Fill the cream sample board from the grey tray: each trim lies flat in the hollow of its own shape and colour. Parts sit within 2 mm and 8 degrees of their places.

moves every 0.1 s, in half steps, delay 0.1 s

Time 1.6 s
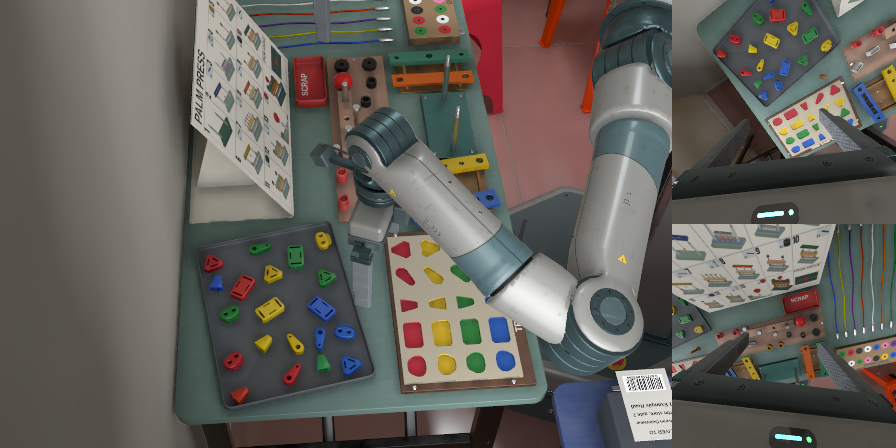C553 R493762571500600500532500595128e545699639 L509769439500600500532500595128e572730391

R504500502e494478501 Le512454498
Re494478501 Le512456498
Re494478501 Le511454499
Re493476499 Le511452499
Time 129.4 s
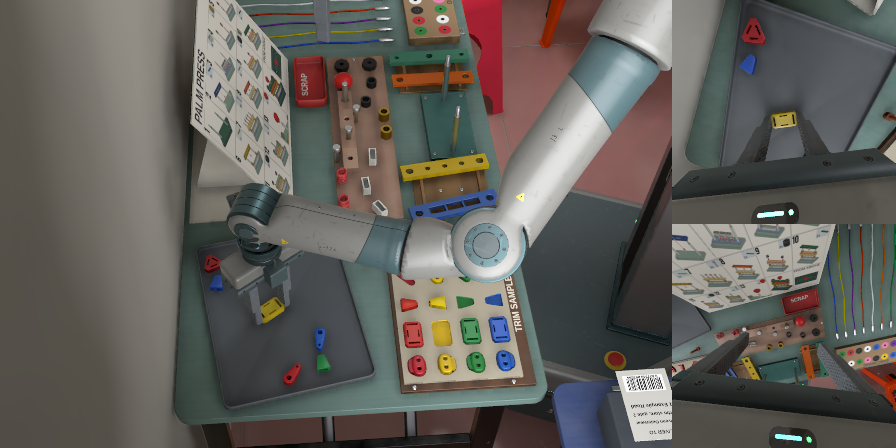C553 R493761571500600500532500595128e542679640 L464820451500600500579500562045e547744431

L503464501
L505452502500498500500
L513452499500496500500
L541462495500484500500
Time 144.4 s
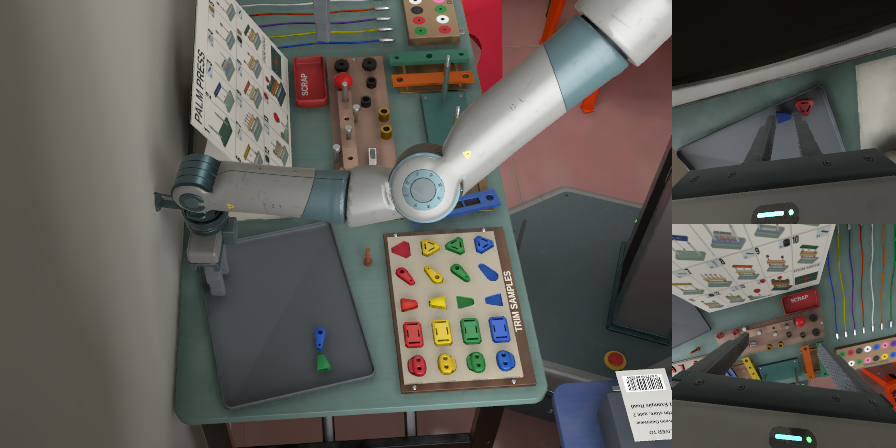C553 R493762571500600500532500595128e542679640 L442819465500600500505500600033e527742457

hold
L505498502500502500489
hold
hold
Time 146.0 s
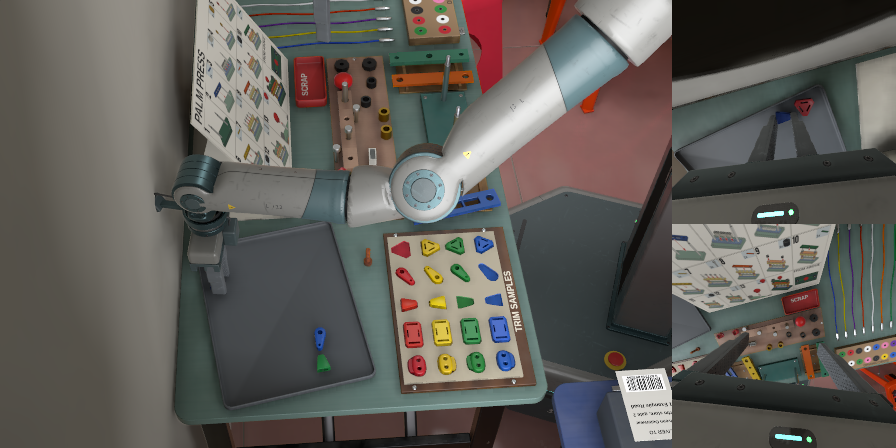C553 R493761571500600500532500595128e542679640 L442820465500600500505500600025e527742457

L507452501498498501500
L516454500500494500500
L545464498500482500500
L578472495500468500500
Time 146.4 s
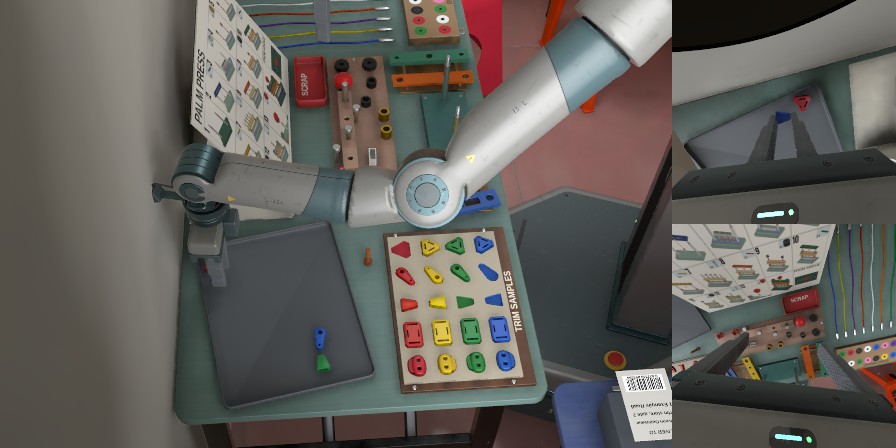C553 R493761571500600500532500595128e542679640 L443813465499600500504500600025e528742454

L620484492500452500500
L647490488500440500500
L668496488502434499500
L676496486501430497500
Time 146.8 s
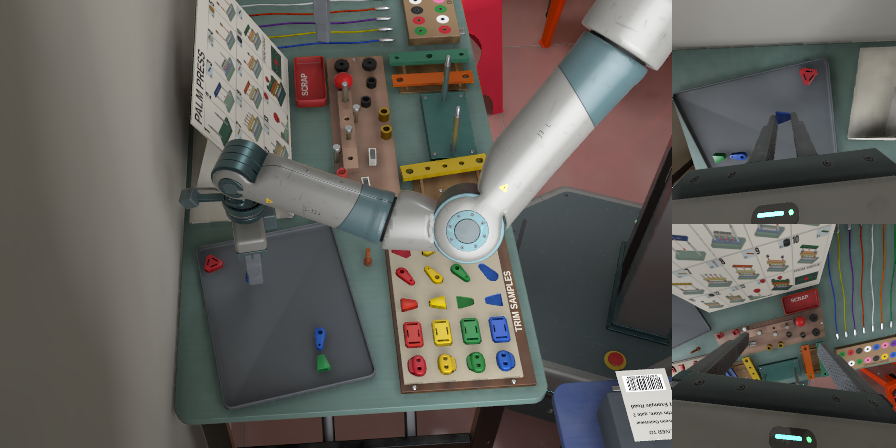C553 R493761571500600500532500595128e542679640 L461811464499600500478500598025e542750445

L679498484501428497500e639538428
L680498485501426497500e635504405
L680498485501426497500e630478392
L681498487501428497500e629468399
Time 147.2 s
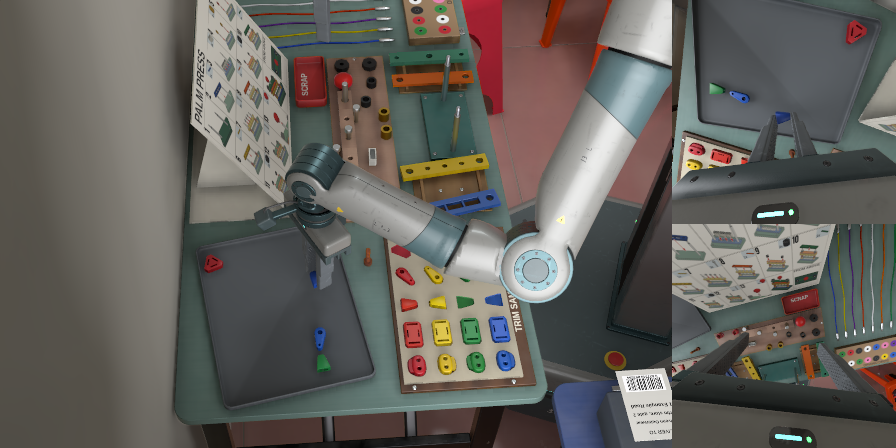C553 R493762571500600500532500595128e542679640 L489811461498600499442500582025e565757433

L680498490501428497500e635472417
L680498490501428497500e638472431
L680498490501426497500e649484455
L680500490501428497500
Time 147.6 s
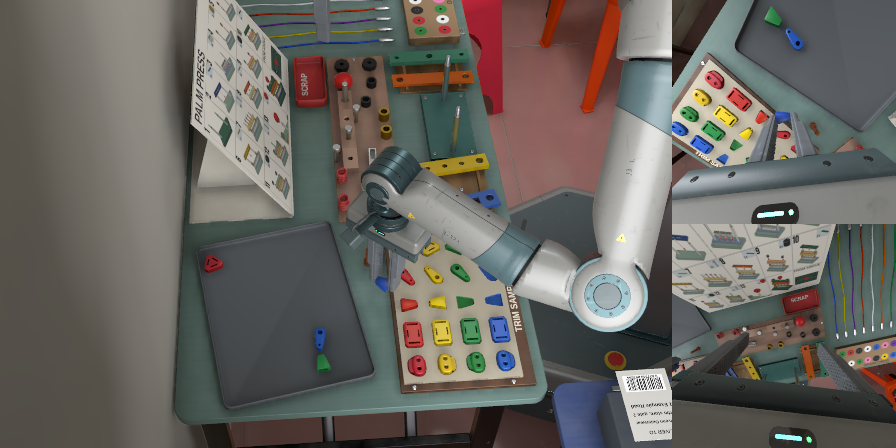C553 R493761571500600500532500595128e542679640 L517811459499600499415500553025e587753418

L676502490501428497500
L670504488499430498500
L652506488499438498500
L629512489499448498500
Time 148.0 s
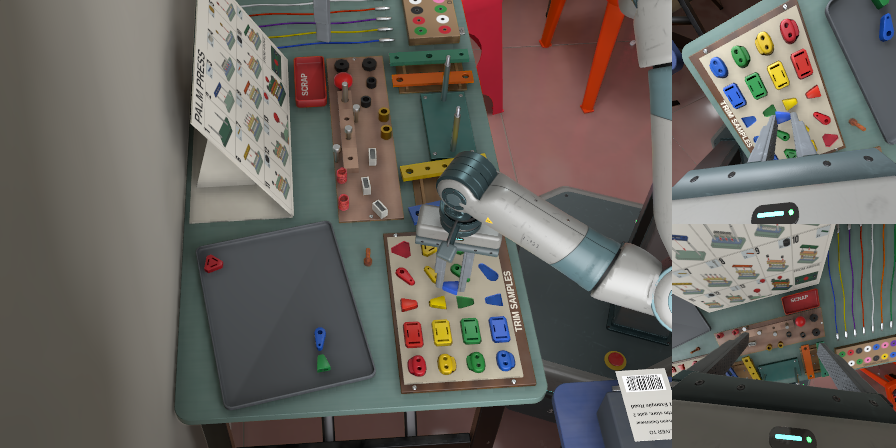C553 R494761571500600500532500595128e542679640 L544812458500600500401500517025e615753416

L595516492499462498500
L562520495497474499500
L533518497
L516516500
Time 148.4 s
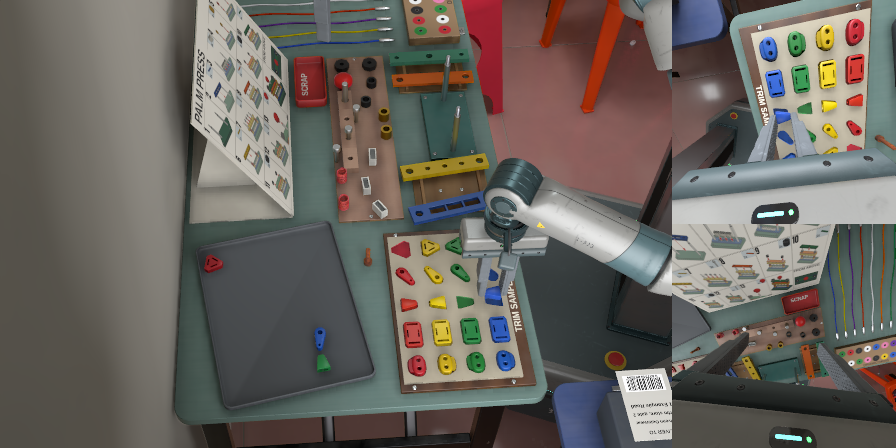C553 R494761571500600500532500595128e542679639 L559814456501600500400500496025e635753421

L508512502500498500500
hold
L503502501
hold
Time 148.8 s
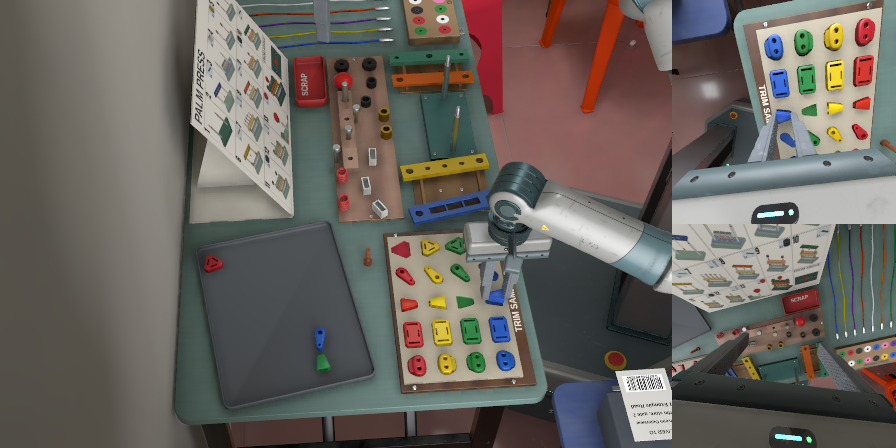C553 R493762571500600500532500595128e542679639 L560816456501600499400501494025e637754423

hold
hold
hold
L500500500
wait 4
L502500499501502502500
L500502500
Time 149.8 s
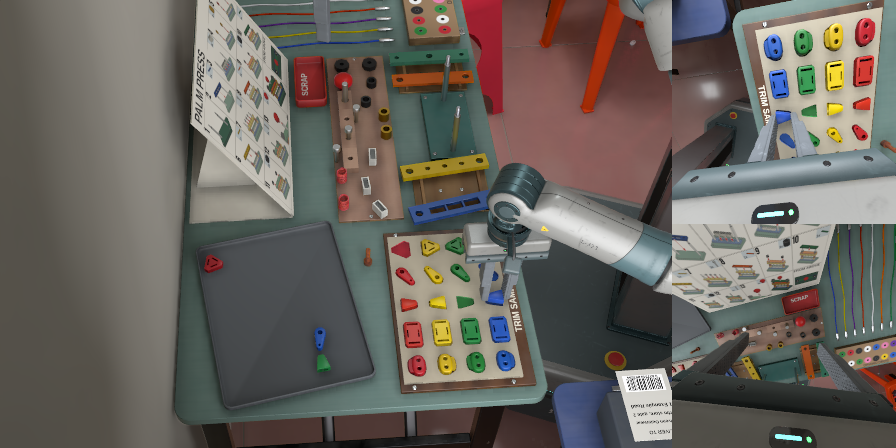C553 R493761571500600500532500595128e542679639 L560817456501600499400501494025e637754423

L500506500
L501510502500502500500
L501510502
L503508501
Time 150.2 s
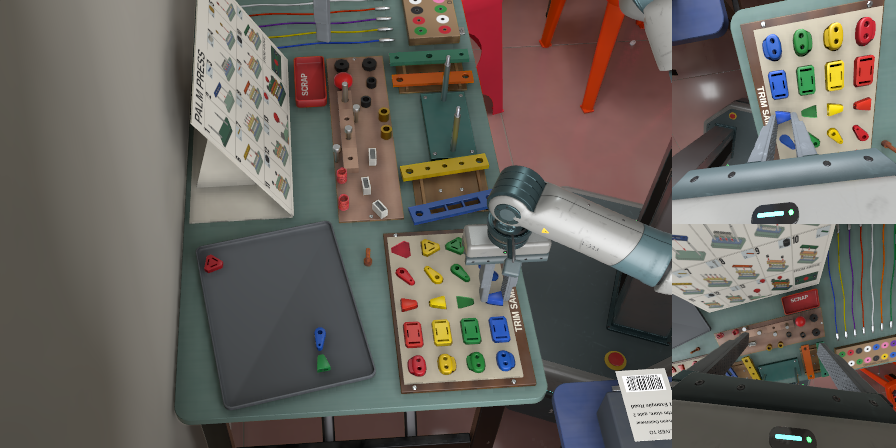C553 R493761571500600500532500595128e542679639 L559818456500600500400500495025e638754423

hold
L502502499500500500510
L502502499500500500504
hold
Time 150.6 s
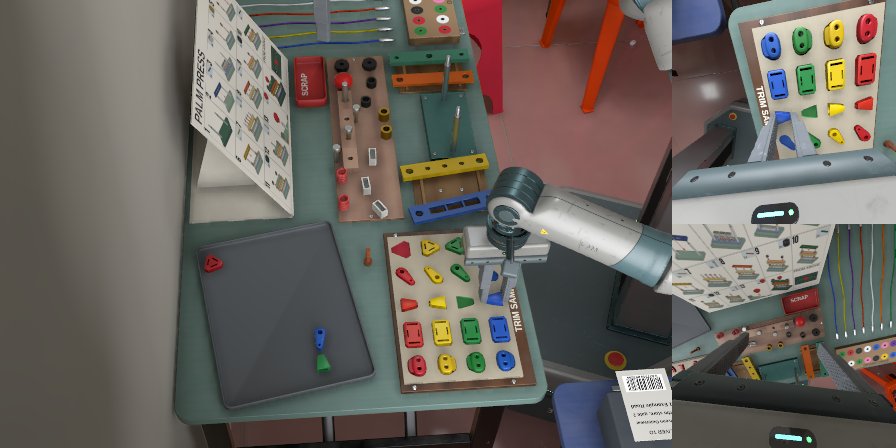C553 R493761571500600500532500595128e542679639 L559819456500600500400500496032e638754423

hold
hold
hold
L503484501
L503472501e491492489
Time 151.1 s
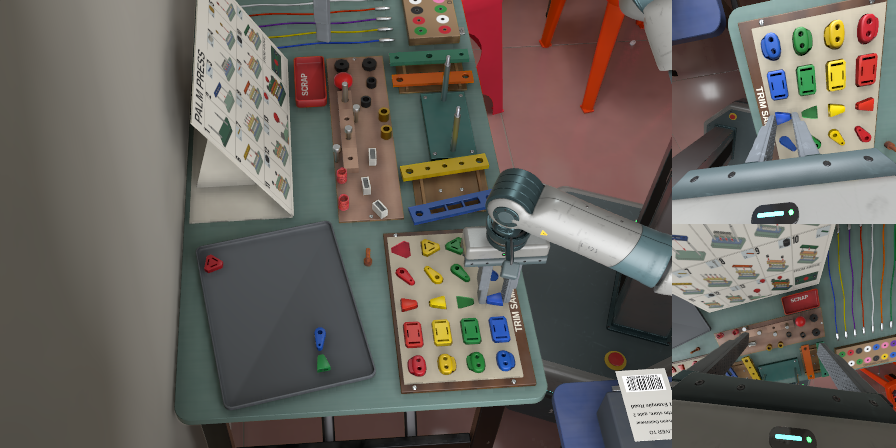C553 R493761571500600500532500595128e542679639 L559819456500600500400500496030e638754423

L497464499e487492485
L490466499e478494485
L463472491500498500500e454506487
L428480483500496500496e423514486
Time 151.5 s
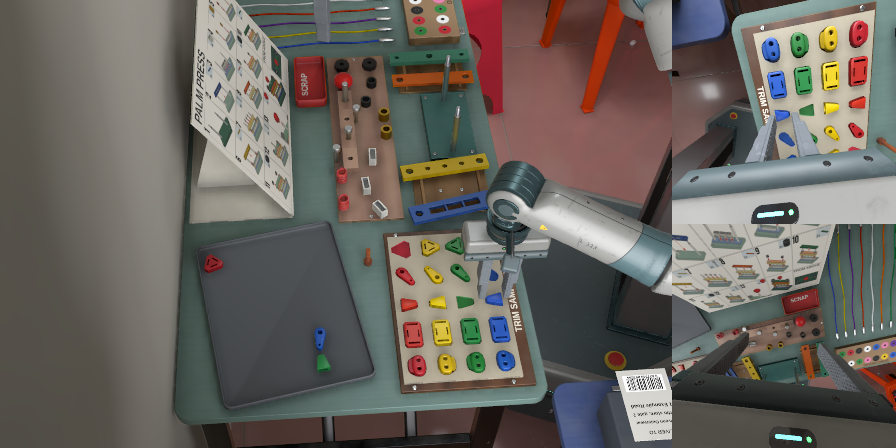C553 R493761571500600500532500595128e542679639 L558814456500600500400500496030e636753422

L388486474e379500465
L359492467500494500500e353492459
L343494462500494500500e342492468
L335496460500492500500e344498488
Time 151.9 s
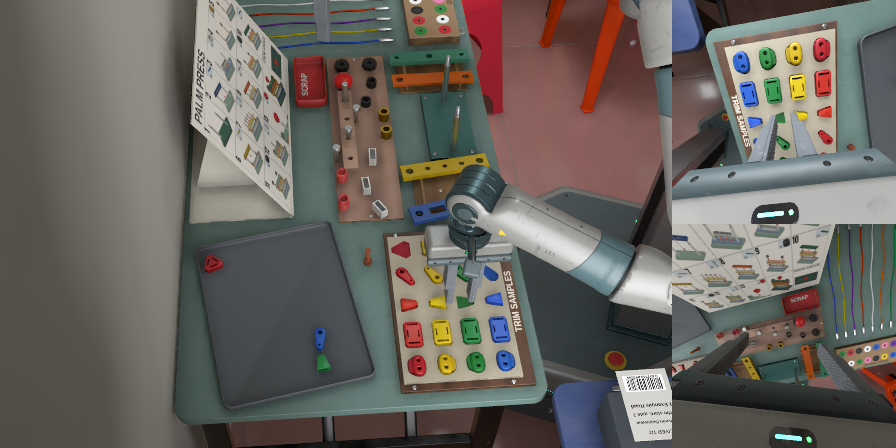C553 R493761571500600500532500595128e542679639 L541813452501600500400501493026e621753417

L333496461
L333494461499494503500
L336496462499494503500
L340498462499494503500
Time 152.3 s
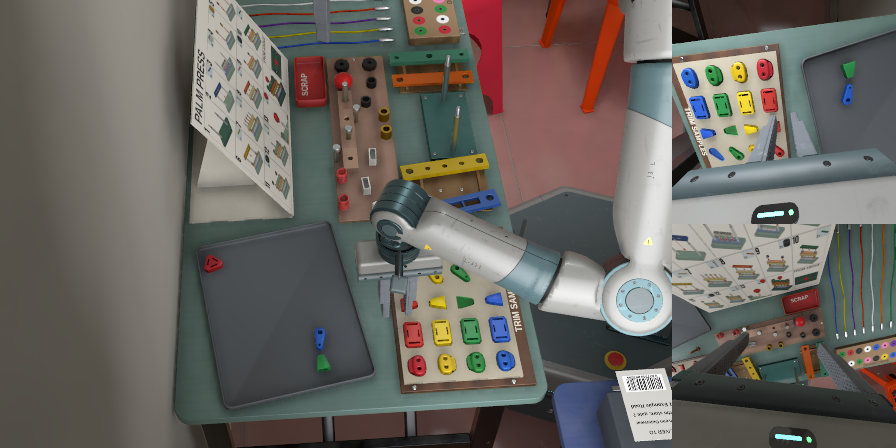C553 R493761571500600500532500595128e542679640 L514813445501600500401501490026e596753416

L358504465499494503500
L380510471
L413514480499496503500
L442516487
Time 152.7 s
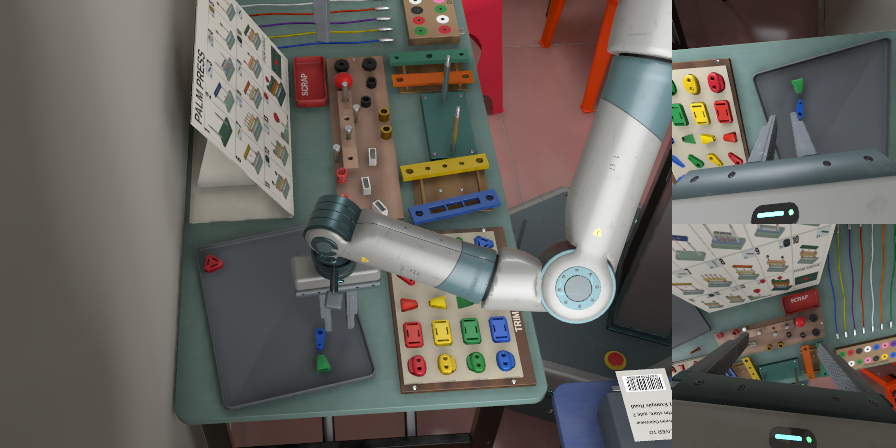C553 R493762571500600500532500595128e542679640 L492814440501600500401501486026e576752421

L471516493
L487514498
L498510501
L501506502
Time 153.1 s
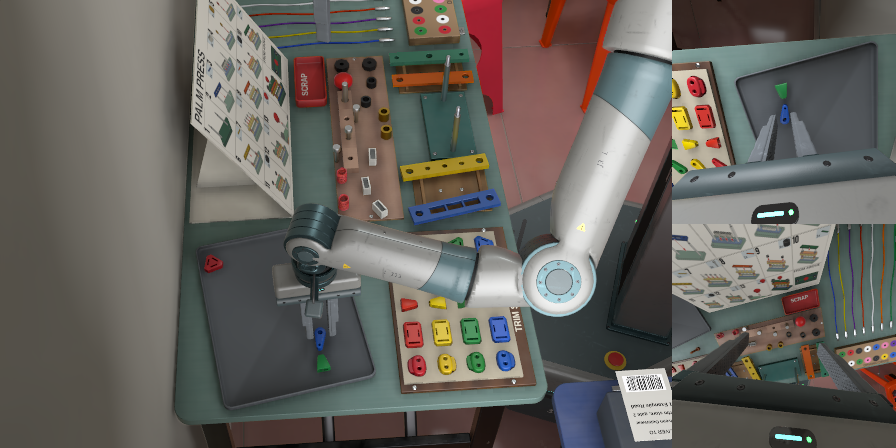C553 R493761571500600500532500595128e542679640 L486817438501600500401501486026e570752424

hold
hold
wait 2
L503504501
L502510499500502500500
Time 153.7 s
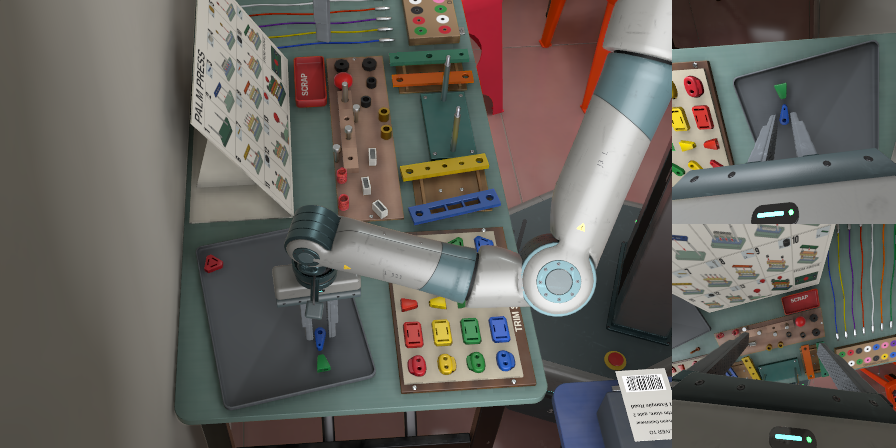C553 R493761571500600500532500595128e542679640 L486817439500600500401500486026e570752424

L502514499
L500512500
hold
L503502501
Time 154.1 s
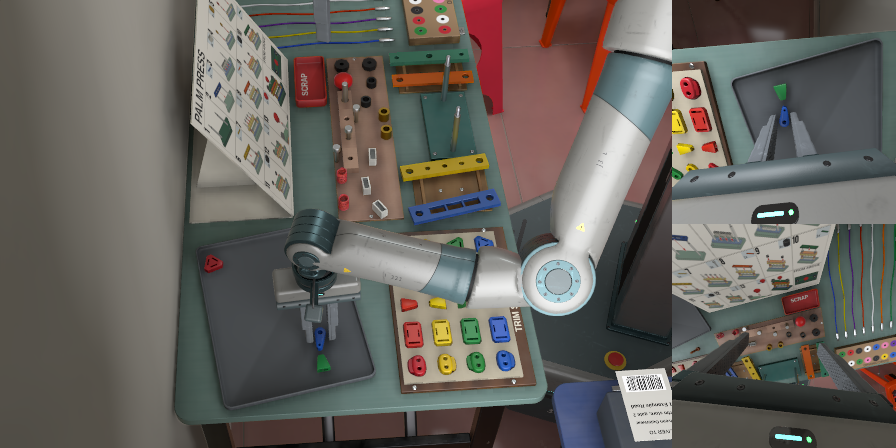C553 R493762571500600500532500595128e542679640 L486819438501600500401501486026e570753424

hold
L503498501500500500488
hold
hold
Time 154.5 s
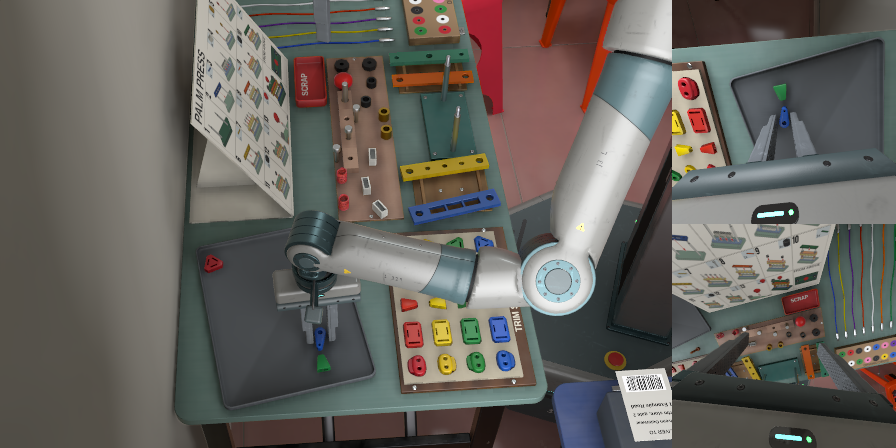C553 R493761571500600500532500595128e542679640 L486820438501600500401500487018e570753425

hold
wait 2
L503480501
L503464501
L505452502498502501500
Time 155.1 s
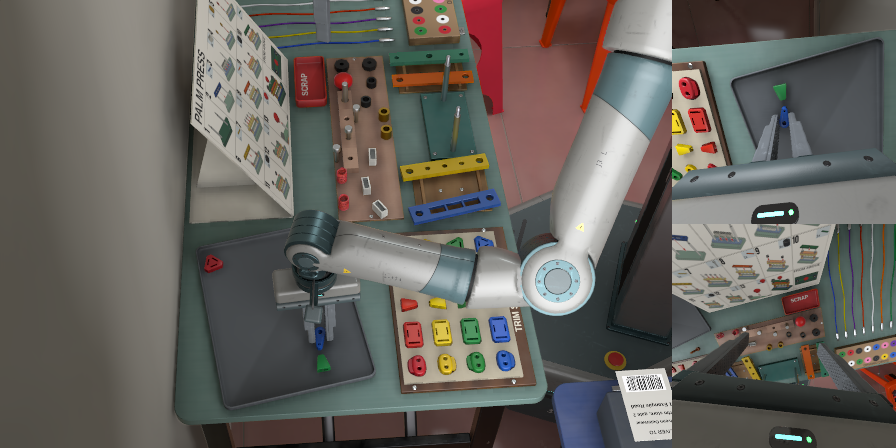C553 R493762571500600500532500595128e542679640 L486819438501600500401501487018e570753425

L510454506500508500500
L527464512500526500500
L549472521500546500500e528478464
L576484528500568500500e548472450
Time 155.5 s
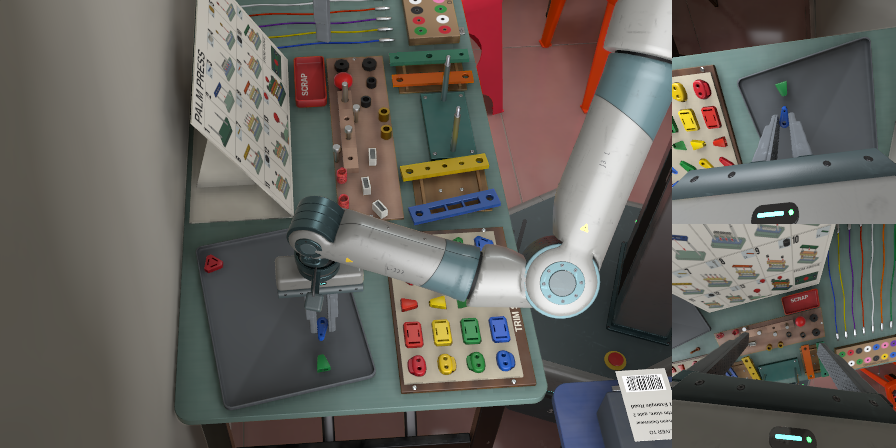C553 R493762571500600500532500595128e542679640 L488813439500600500400500494018e571751422

L594490536500586500500
L606496541502598499500
L611498545501602497500
L612498547501604497500
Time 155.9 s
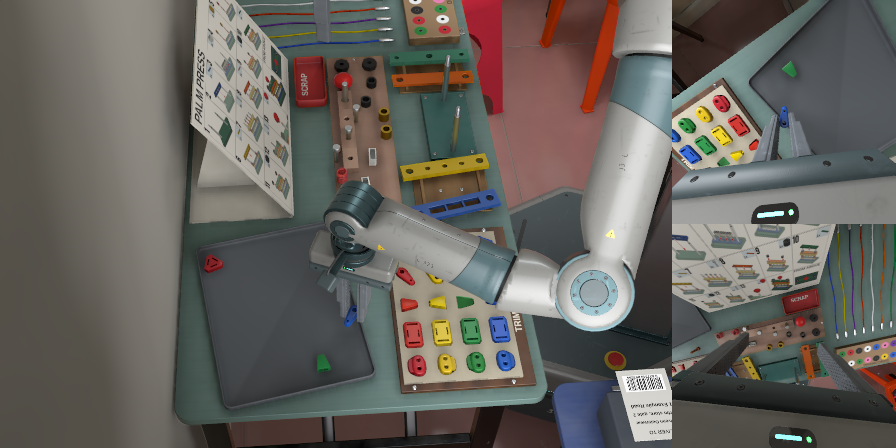C553 R494761571500600500532500595128e542679640 L502811445499600499408500539018e580746413

L612498547501604497500
L613498546502606499500
L613498546502606499500
L613498546502604499500
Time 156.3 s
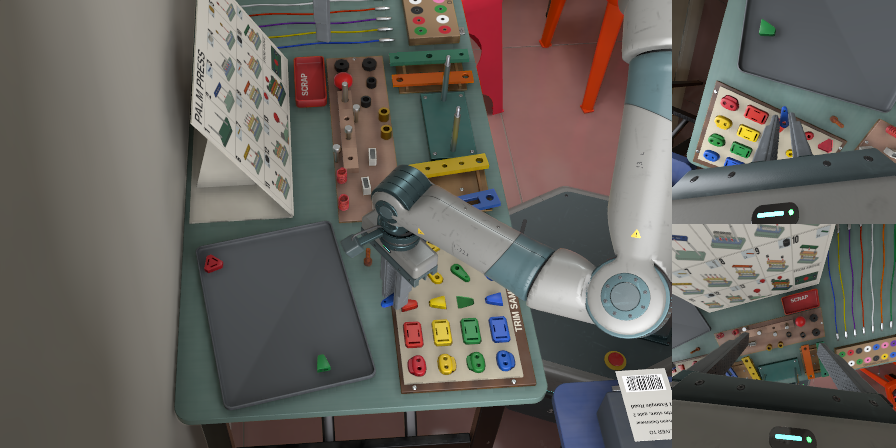C553 R493762571500600500532500595128e542679640 L519811452499600499445500583018e588737405

L612498547501604497500
L612498547501604497500
L611498545501604497500
L611500545502604499500
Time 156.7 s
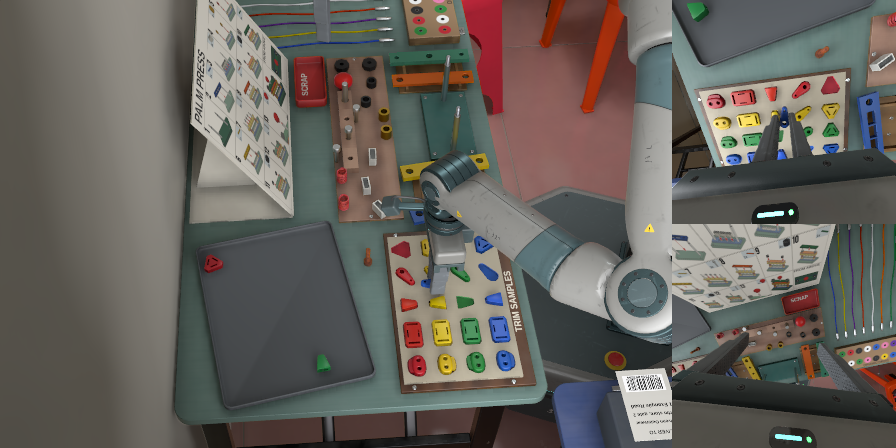C553 R493761571500600500532500595128e542679640 L537812459499600499499501600018e592727398

L607502543502600499500
L596506540502588499500
L581510534502574499500
L559516524500554500500
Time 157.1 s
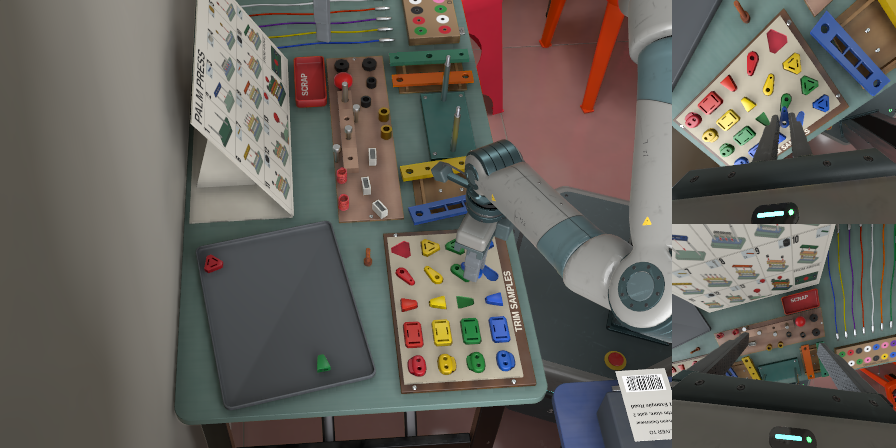C553 R493761571500600500532500595128e542679640 L553812466499600500551500586018e592720394

L541520516500538500500
L524520510
L512516505
L505512502
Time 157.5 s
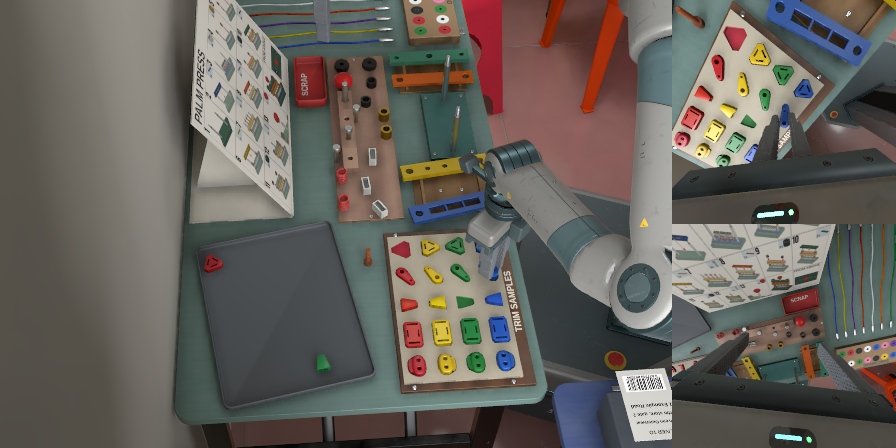C553 R493761571500600500532500595128e542679640 L559816468499600500567500574018e592721395

hold
hold
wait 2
L501500502
L502504503
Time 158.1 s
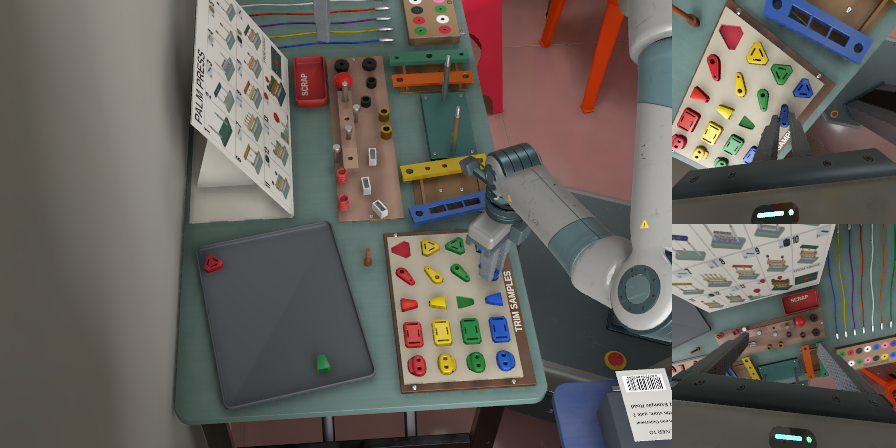C553 R493761571500600500532500595128e542679640 L559817468500600500568500574018e593722395

L502506503
L501510502
L501508502
L501508502
